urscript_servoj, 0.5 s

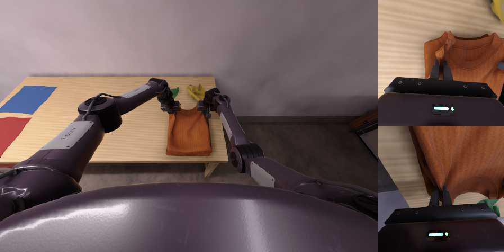R joints 35 -4 -7 51 -22 -71 -151, 651 -94 886, 20 14 -97, -3 99 14, 8. L joints 69 11 -92 39 -55 -7 114, 650 96 886, 21 -14 -97, -3 -99 14, 7. Torso joints 871. Base. Head 0 58. Camera 129 0 1567, 52 0 -85, 0 -100 0
servoj([0.6103, -0.0715, -0.1254, 0.8864, -0.3910, -1.2475, -2.6286]) # right
rq_move(238) # right
servoj([1.1996, 0.1895, -1.5996, 0.6848, -0.9672, -0.1197, 1.9963]) # left
rq_move(238) # left
set_torso([0.871])
set_base([0.000, 0.000, 0.0000])
set_head([-0.0004, 1.0137])

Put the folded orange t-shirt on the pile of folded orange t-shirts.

servoj([0.7117, -0.0699, -0.1396, 0.6843, -0.4131, -1.1845, -2.6078]) # right
rq_move(244) # right
servoj([1.1993, -0.0906, -1.8785, 0.1929, -0.9421, 0.2456, 1.9926]) # left
rq_move(244) # left
set_base([0.000, 0.000, -0.0001])
